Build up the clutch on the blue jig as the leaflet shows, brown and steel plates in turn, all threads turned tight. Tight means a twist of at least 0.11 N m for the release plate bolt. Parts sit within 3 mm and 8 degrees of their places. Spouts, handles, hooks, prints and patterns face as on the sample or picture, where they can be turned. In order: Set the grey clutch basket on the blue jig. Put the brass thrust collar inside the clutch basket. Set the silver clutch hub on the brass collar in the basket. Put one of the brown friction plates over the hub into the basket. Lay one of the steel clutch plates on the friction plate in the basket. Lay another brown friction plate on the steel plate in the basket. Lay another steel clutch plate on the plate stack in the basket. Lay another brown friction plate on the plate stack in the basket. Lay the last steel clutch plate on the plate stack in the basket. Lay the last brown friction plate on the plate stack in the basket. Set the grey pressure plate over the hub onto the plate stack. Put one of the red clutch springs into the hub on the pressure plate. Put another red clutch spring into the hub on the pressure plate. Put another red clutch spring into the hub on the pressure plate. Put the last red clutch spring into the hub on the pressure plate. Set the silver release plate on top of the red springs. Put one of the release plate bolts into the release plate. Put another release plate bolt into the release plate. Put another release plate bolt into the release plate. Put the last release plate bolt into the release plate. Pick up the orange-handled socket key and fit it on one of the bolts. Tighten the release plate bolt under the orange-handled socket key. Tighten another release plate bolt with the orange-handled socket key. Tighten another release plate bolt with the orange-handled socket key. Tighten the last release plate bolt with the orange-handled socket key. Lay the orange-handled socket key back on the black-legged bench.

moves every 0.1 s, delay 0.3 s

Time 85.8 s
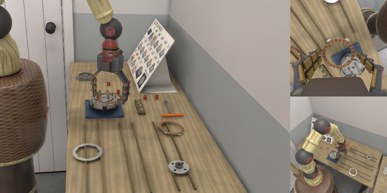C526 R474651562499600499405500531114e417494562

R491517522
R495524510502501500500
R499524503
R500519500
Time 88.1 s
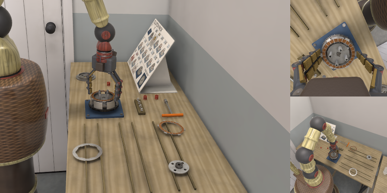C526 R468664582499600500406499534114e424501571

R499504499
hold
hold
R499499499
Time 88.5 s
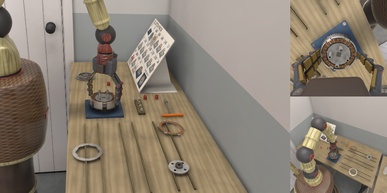C526 R469666582499600500406499535114e426503572

hold
hold
hold
hold
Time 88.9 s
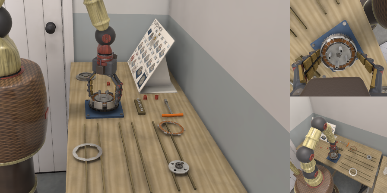C526 R469667582499600500406499535114e426503572

R499498499500500500512
hold
hold
hold
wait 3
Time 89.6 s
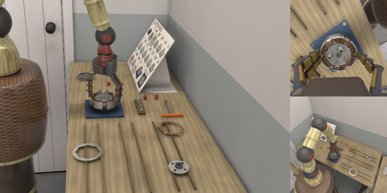C526 R469667582499600500406499535116e426503572

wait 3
R499494499
R499488498
R499481496501500499500
R499477492501501499488
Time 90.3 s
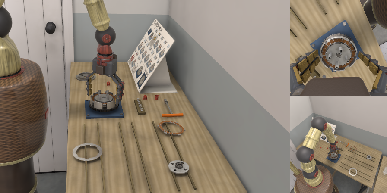C526 R469667582499600500406499535126e426502572

R499478481501504499500
R498483469502506498500
R498493455503508497500
R497501445503509497500
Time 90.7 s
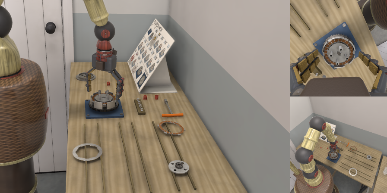C526 R468659580500600501407500535126e419497568

R497507439503510497500
R496509437503511496500
R497509436503512496500
R496509437503511496500
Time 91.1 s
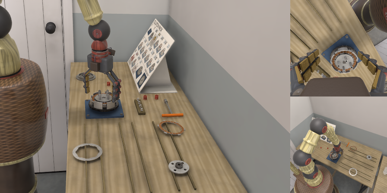C526 R467657561504600506411501546115e416496556

R496509437503511497500
R496510437503511497500
R497510437504511497500
R497509439504511497500
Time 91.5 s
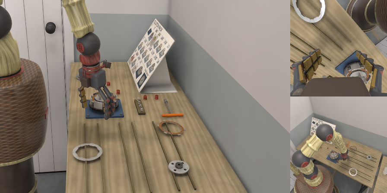C526 R465662535511599511420502560114e413500541

R497508444503510498500
R497507454502508498500
R498504468501506499500
R499502480501504499500
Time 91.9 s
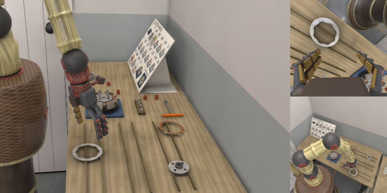C526 R463666509517597516430501572114e411507526

R499500491
hold
hold
hold
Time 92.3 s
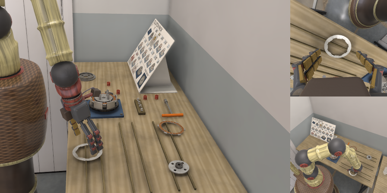C526 R462668497520596518436499577114e411510519

R499499501
hold
R499499502
hold
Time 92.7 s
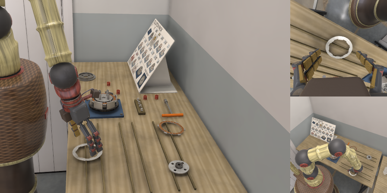C526 R462668497520596517436500577114e411510520

R499499502
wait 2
R499498501
R499499501
R499502501
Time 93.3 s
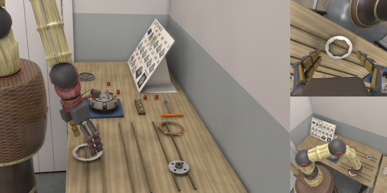C526 R462668497520596517436500577114e411510520

R499506501
R499510502
R499513502
R499513502
R499510501499500500500
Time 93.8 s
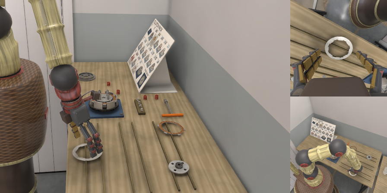C526 R462671497520596517436500577114e412512519

R498507501
R499503501
hold
hold
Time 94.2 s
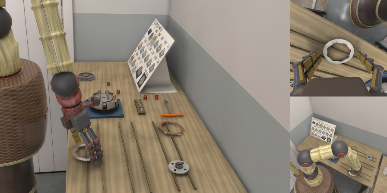C526 R462676497520597516436500577114e414515517

R499498500500500500484
hold
hold
hold
hold
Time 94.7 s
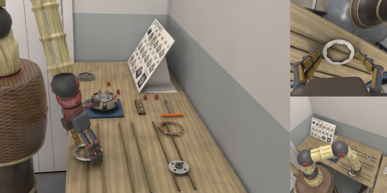C526 R462676497520597516436500577114e414516517

hold
hold
R499499501
hold
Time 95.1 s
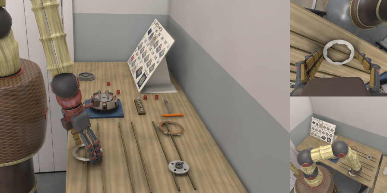C526 R462676497520597516436500577101e414516517

hold
R499494502
R499489504
R500481511500497500500
R499477521500494500500
R500474536499490500500
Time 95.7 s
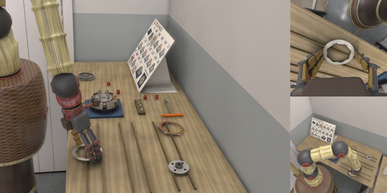C526 R462675498520597516436500577101e414514518

R501475549499486501500
R502477558500484501500e496482534
R502479562500482501500e494486534
R501480564501482501500
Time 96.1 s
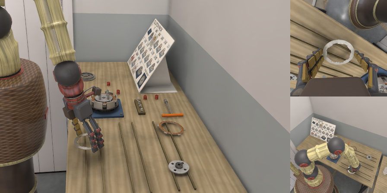C526 R463666508518597517428501570101e411506528

R501480565501482500500
R501480565502481500500
R501479565502481500500
R502479564503482500500
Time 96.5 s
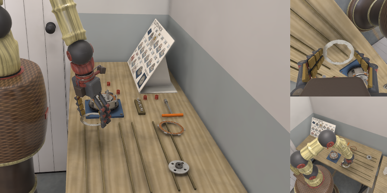C526 R465658534511597519413500550101e409499543

R502481564503482500500
R502485559503483500500
R501491552503485500500
R501502538503489500500
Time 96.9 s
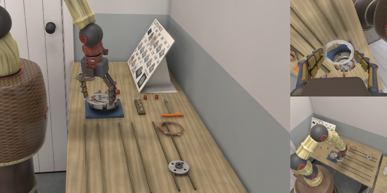C526 R467650560506597522403500526101e406495554

R501513524502493500500
R500522511
R500524503
R499519499
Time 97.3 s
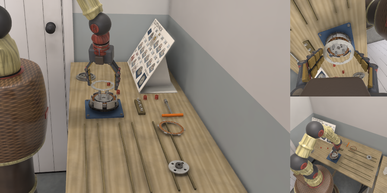C526 R468649580501597524400500506101e410496561

R499512499
R498505499
hold
hold
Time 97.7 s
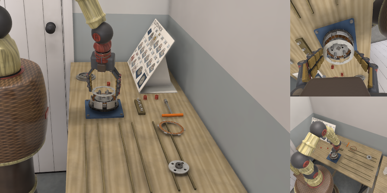C526 R469658582501597525400500505101e415501561

hold
hold
hold
R500498498
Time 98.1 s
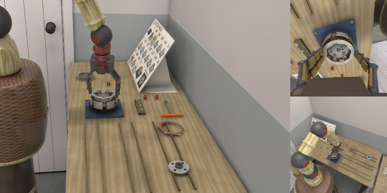C526 R468659582501597525400500505101e415502561

R500498497
hold
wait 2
R499499499
R499501498
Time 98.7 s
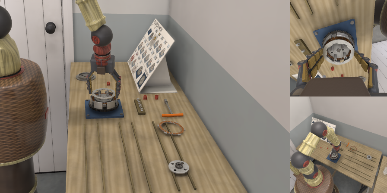C526 R469659581501597525400500505101e415502561

R499502498
R499502498
hold
hold
hold
